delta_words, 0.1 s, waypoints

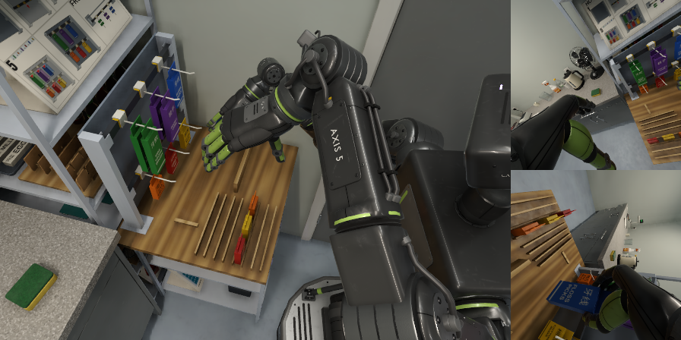R -72 764 717, -61 76 24, -29 6 -95, 47, tips 15 16 124, 21 78 126, 4 78 125, -12 72 122, -28 74 109. L 2 462 371, 0 100 0, 100 0 -2, 96, tips 15 12 123, 21 -106 124, 4 -106 125, -13 -107 122, -28 -104 102. Base. Camera 1044, 3 80 59, 100 -4 0

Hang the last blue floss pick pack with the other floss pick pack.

R left 22 up 58 away 53 tipleft 1 close 14t501512498i500491499m500495499r500500500l500500500 L right 0 B500500500
